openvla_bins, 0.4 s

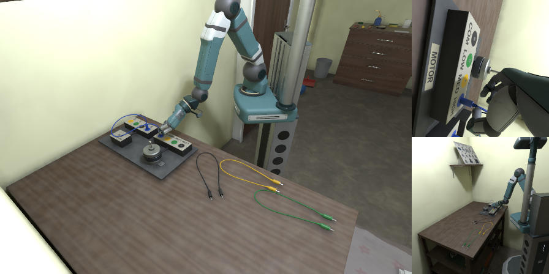R -204 -34 1025, -80 38 46, -18 59 -79, 15, tips 17 26 106, 17 68 108, 6 44 74. Base. Camera 667, -2 -80 -60

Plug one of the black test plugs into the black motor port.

151 126 96 106 149 108 40 128 128 128 128 128 128 128 128 128 128 128 128
